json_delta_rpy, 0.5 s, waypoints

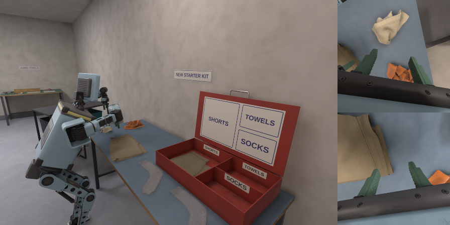R 488 150 939, 19 -1 -98, -1 100 -1, 64. L 455 417 1093, 1 0 -100, 58 82 0, 70. Base. Camera -94 -1556 1561, 58 78 -26, 80 -59 1

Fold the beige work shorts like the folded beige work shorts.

{"right": {"position": {"x": 1.8, "y": -42.5, "z": -78.7}, "rotation": {"roll": -3.0, "pitch": 2.7, "yaw": 0.4}}, "left": {"position": {"x": 0.1, "y": 0.1, "z": -0.2}}, "base": {"forward": 0.0, "left": 0.2, "turn_left": 0.0}}
